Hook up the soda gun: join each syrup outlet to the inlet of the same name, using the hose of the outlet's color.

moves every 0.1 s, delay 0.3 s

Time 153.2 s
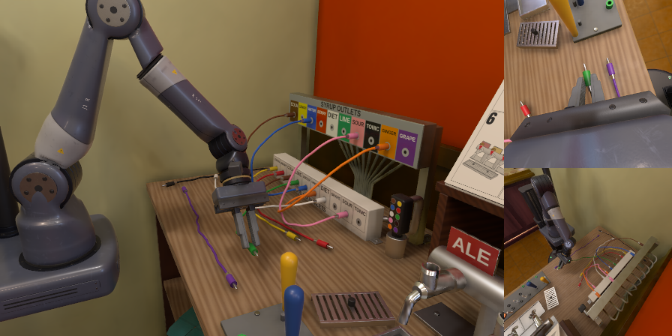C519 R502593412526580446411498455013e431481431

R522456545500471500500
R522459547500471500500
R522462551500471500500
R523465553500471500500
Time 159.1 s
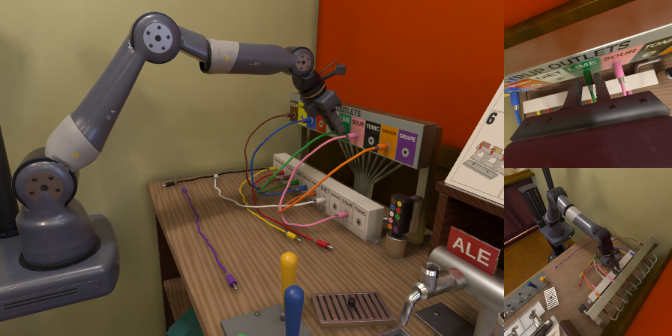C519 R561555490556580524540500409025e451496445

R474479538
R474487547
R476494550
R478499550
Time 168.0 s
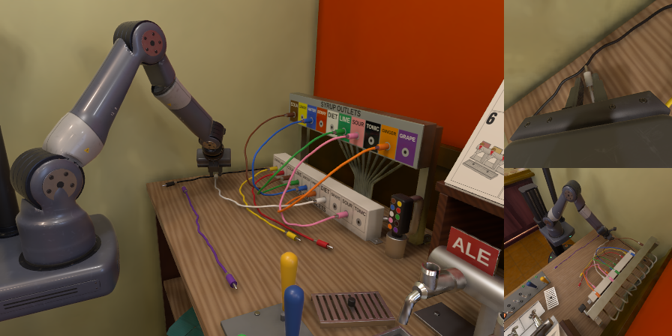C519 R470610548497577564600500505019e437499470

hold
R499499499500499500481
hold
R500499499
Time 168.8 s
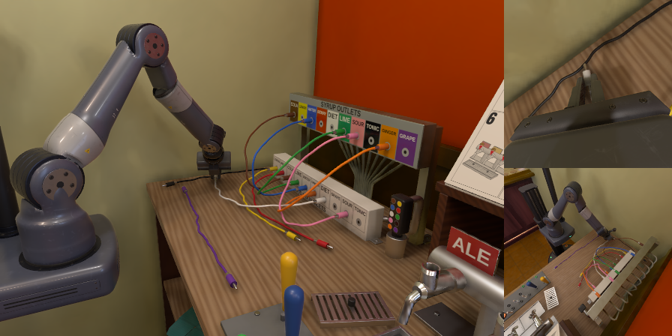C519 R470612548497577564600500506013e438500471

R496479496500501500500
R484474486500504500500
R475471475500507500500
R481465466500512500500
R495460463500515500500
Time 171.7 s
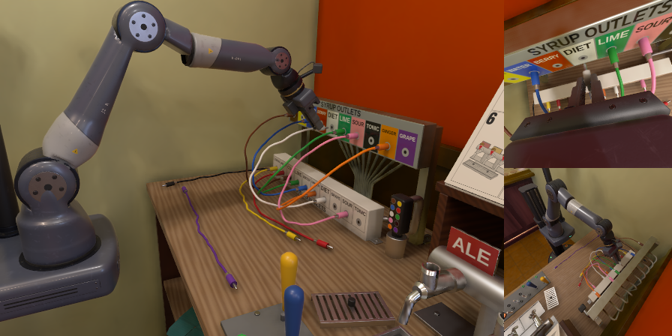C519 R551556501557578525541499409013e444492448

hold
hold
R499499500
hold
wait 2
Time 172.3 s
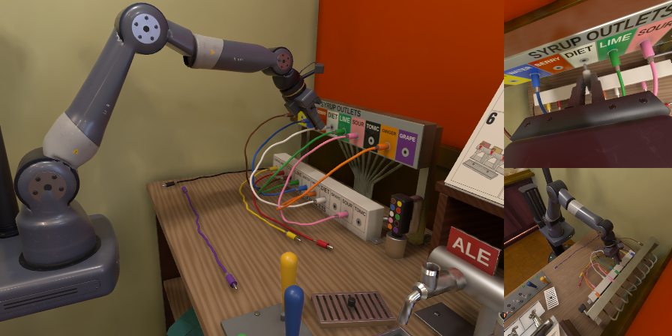C519 R551556501557578525541499409013e444492448

R501500499
R503500500
R504499500
R504499501501501500500
R505500502
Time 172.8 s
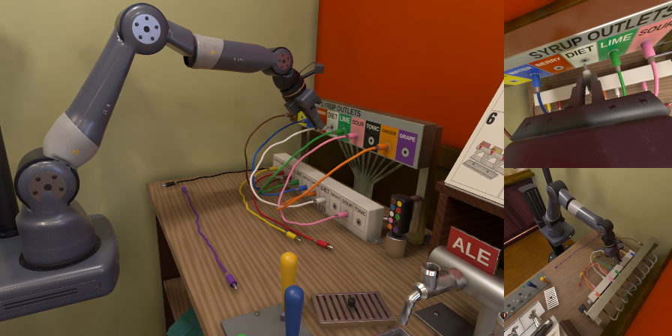C519 R551556501557578525541499409013e445492448

R507499503
R508499504
R510499504
R511500505500499498500
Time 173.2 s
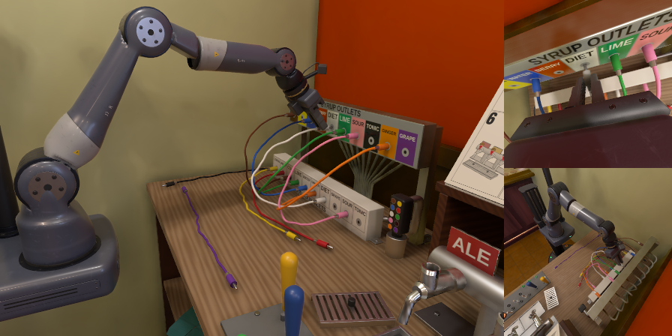C519 R554556502557578525540500408013e447494449

R513500505501499497500
R513500506
R512499505
R512499506
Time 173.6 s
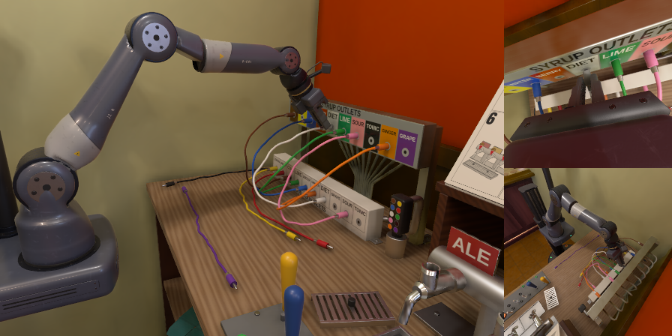C519 R556556503557579524540499408013e449497450

hold
hold
R504499502501500497500
R497500499501500498500
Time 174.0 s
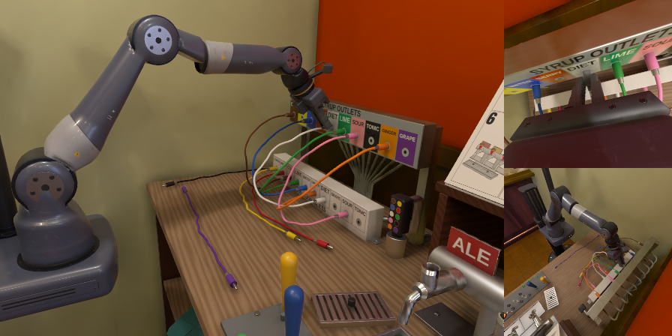C519 R556556503556579524540500408013e450497451

R495499498
hold
hold
R497499499500500500512
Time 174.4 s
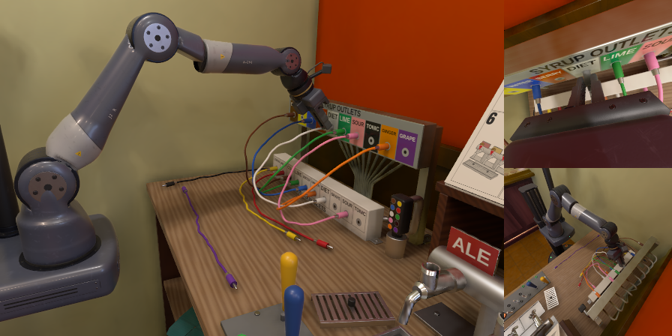C519 R556556503557578525540499408013e448495450

R498499499
hold
hold
hold
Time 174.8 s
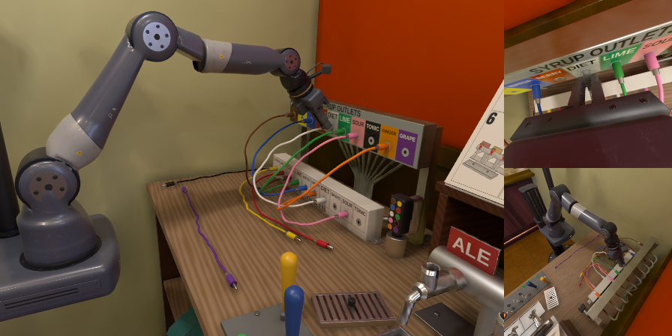C519 R556556503558578525540499408023e448495450

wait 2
R494490496500500500539
R487481490
R479478475
R473482459501499500500
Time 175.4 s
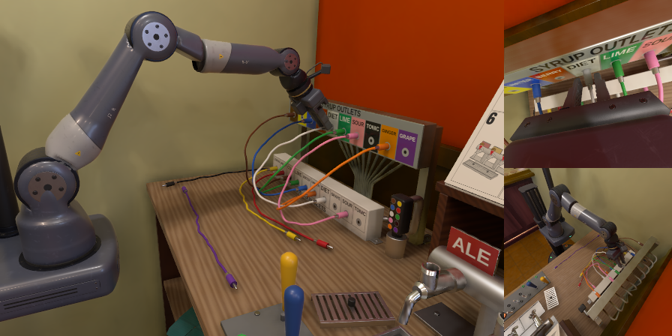C519 R555555502557578525540499408030e447495449

R471489449501498499500
R470496444501497498500
R472503444500497498500
R473506445500498499500
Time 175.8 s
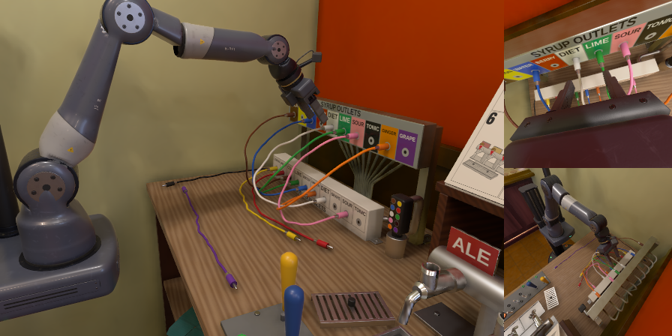C519 R544548487558577526541500409064e435484439

R474512445501498499500
R476517444501498498500
R479525447500498498500
R483532452500497499500
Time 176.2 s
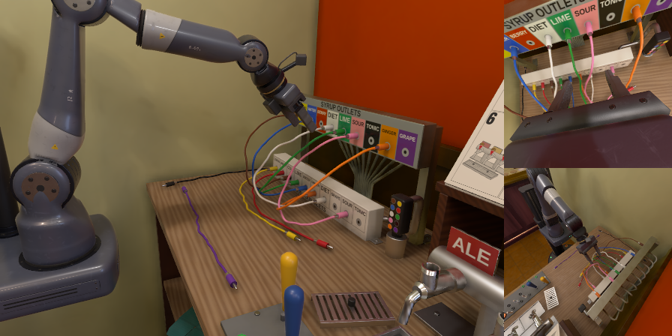C519 R532551463559575530545500411064e420477428

R488541458500497499500
R492549463500497499500
R500554471500498498500
R508555479501498498500
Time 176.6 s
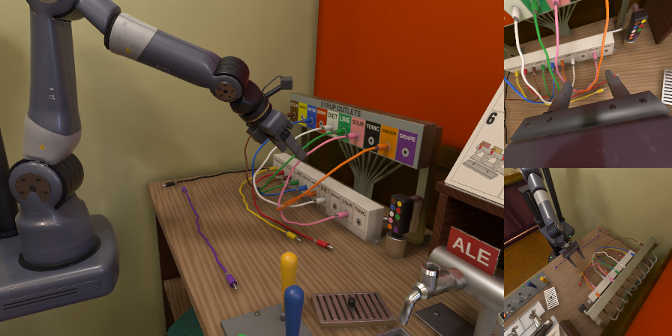C519 R524564442559573533548500412064e418477423

R519554488501497499500
R529551496500497498500
R533539505500498498500
R532527511
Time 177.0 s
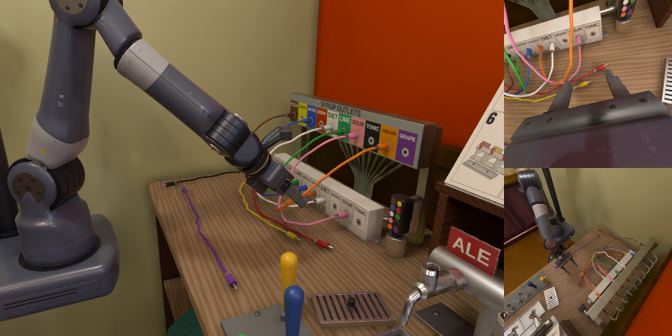C519 R528588432559572536551501414064e437484418

R525516511500499499500
R517508508
R508502504
hold
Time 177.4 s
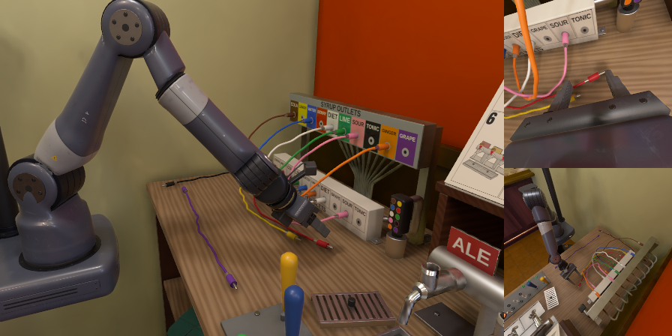C519 R541602435560571538553500415064e453494418

hold
R500499500
R500500500
R501505499
R501510499500500501500
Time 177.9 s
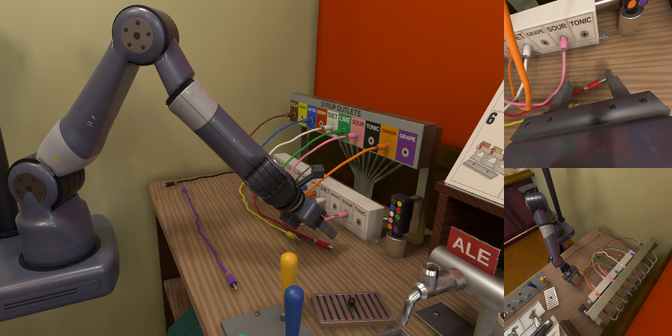C519 R543603436560571538554500416064e455496418

R502511500497501506500
R502509501493502512500
R502507500491503514500
R502507500491503515500
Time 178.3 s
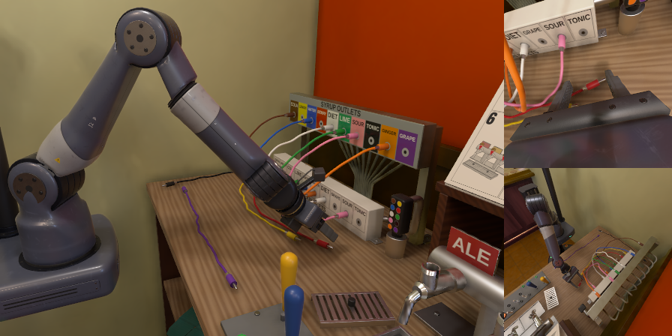C519 R544606436559572537553500415064e457498418

R501507499490504517500
R501507498491504515500
R501507497494503509500
R498506497497502505500
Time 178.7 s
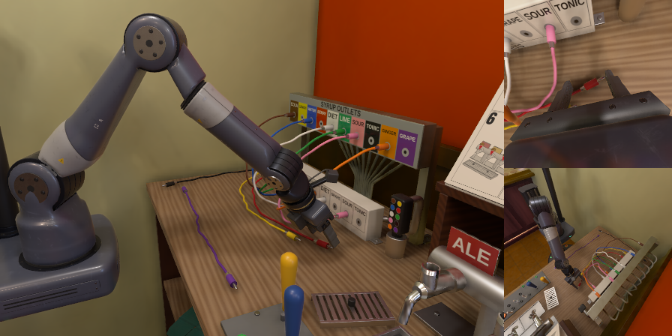C519 R545609437542587525550501414064e460500423

R491502496
R483500494500502501500
R474499492499506501500
R471499491498513503500
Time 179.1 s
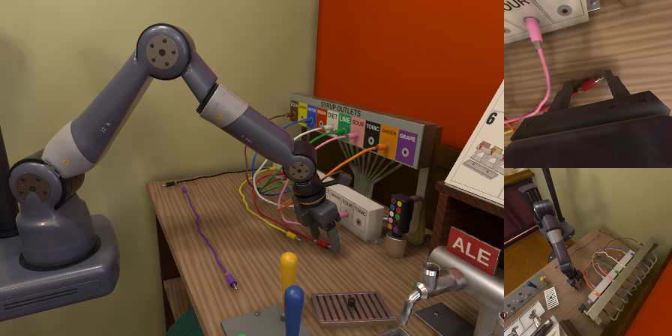C519 R545612435532593517547500412064e462502424

R474499491498522505500
R477500492499529506500
R478500493499531505500
R478500493499531503500
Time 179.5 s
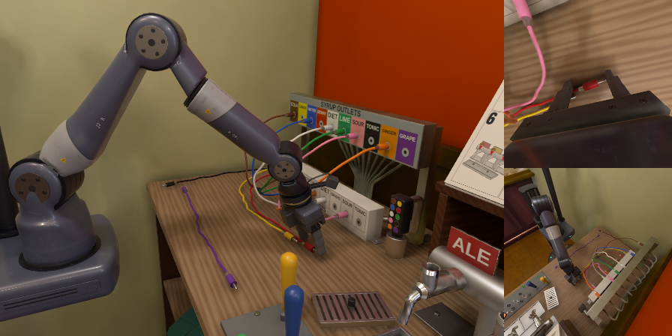C519 R535612432531595510533500406064e456497425

R477499493500531500500
R476499493499532497500
R477498493498531495500
R477498495497531493500
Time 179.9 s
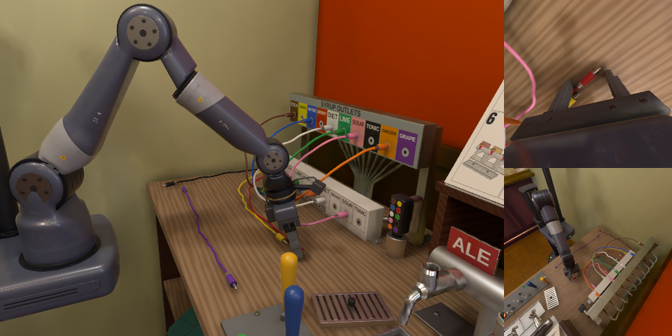C519 R525612429527596496488499401064e452493427

R477499495496530492500
R479499496495525493500
R481499496496518495500
R486496497497511497500
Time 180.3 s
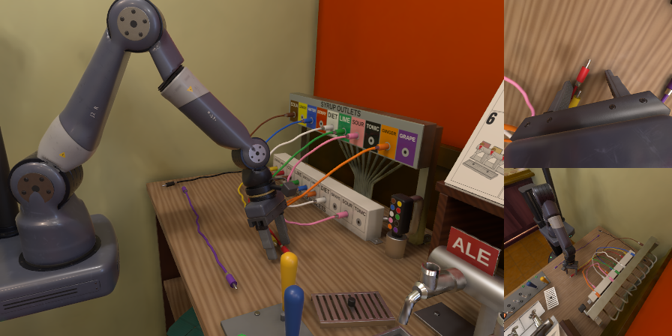C519 R515612426529593479445498417064e447490431

R494489499
R502484500498506498500
R506485500494516495500
R508488500491524494500
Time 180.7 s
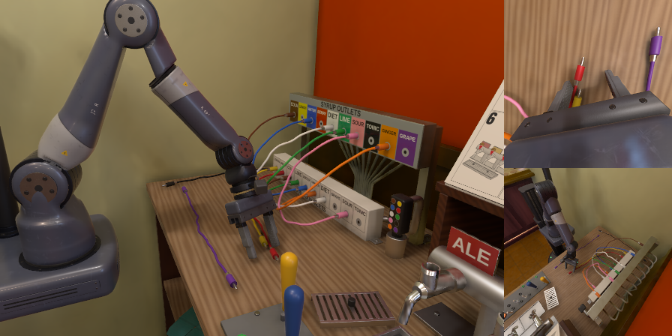C519 R508610425529590467427498432064e443488434

R509490500489526494500
R509492500490522495461
R509495501494513497500
R506497500498506499500
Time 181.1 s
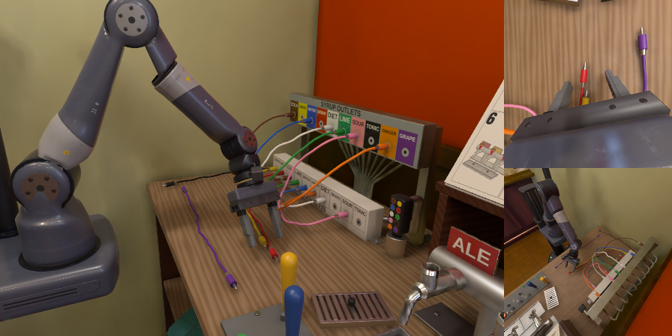C519 R511604425524584451412498453064e446491439

R503498499
hold
hold
hold
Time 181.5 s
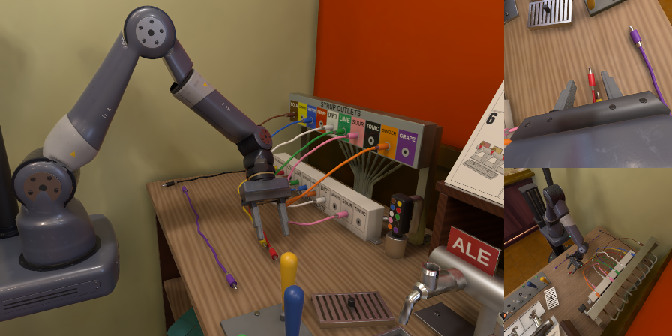C519 R514602426517579441405498470041e450494441

hold
hold
R498505499500503500494
R498512498500506500500
R498517497500506500500
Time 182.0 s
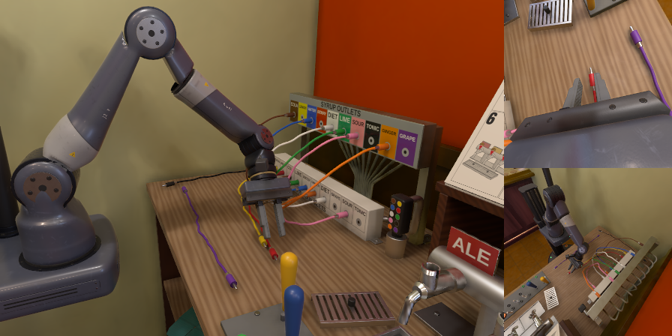C519 R515602426518579441405498470025e450494441

R498518497500506500500
R498515497
R498509498
hold
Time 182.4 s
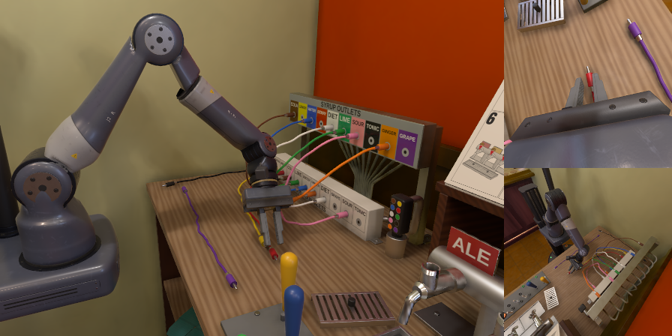C519 R514609425512579439402498478019e455498443

hold
hold
R500500500500500500481
hold
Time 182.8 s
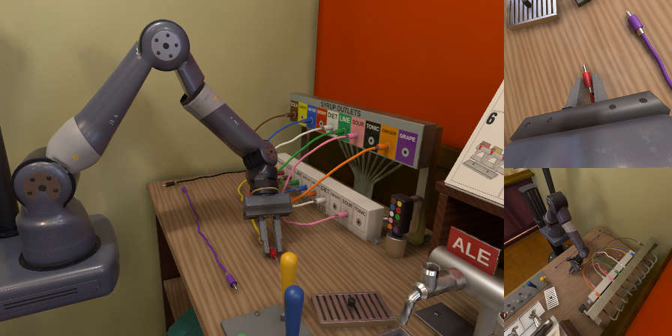C519 R514612424512579439402498479019e456500443

hold
R499499499
hold
hold
hold
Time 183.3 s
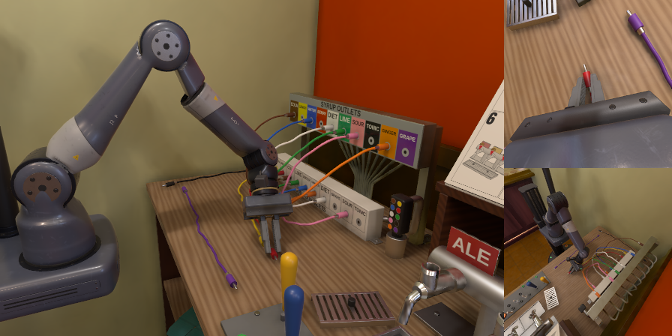C519 R514612424512579439402498479013e456500443

hold
R489499499500499500500
R477498498500497500500
R464497499500489500500
R455494503501480500500
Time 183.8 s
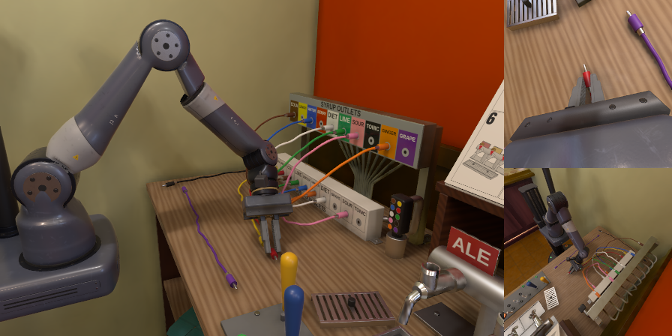C519 R512612424512579439402498479013e455499443

R461480514501473500500
R476465523500471500500
R487455527500470500500
R494452527500470501500
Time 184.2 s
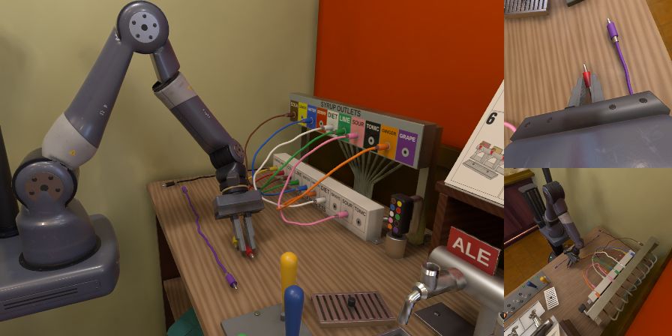C519 R496607427528579446412499453013e441488442

R498451528500470501500
R501453529500470500500
R505454532501470500500
R509456536501469500500
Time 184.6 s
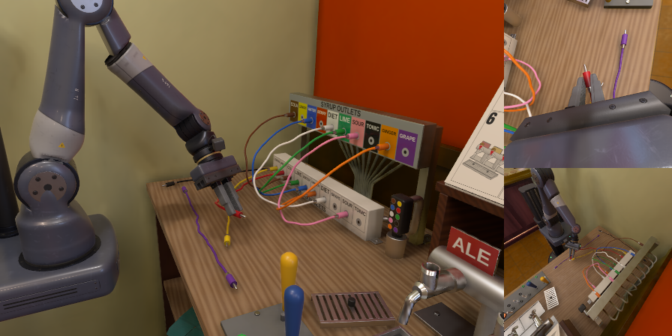C519 R492587439549579464442498419013e416477434

R513460540500469500500
R516464542500469500500
R519468544500469500500
R521471546500469500500
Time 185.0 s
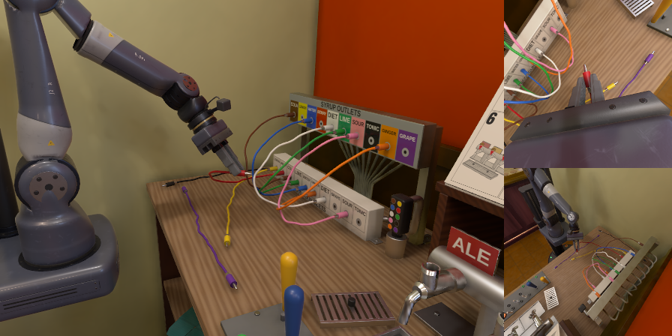C519 R496569455560580490484499401013e401474425

R523475547500472500500
R526476548500476499500
R528478549500485500500
R530482548500494500500
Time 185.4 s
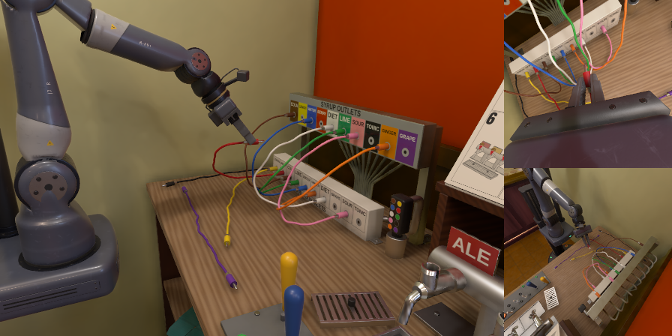C519 R505556475558580516528500404013e404474427

R534487548
R537494543
R542505538
R545516529
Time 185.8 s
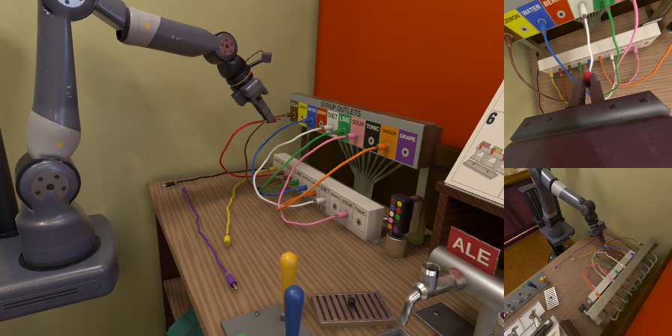C519 R518548496555580524540499409013e418478437

R541519521
R535517515
R526510509
R517504505
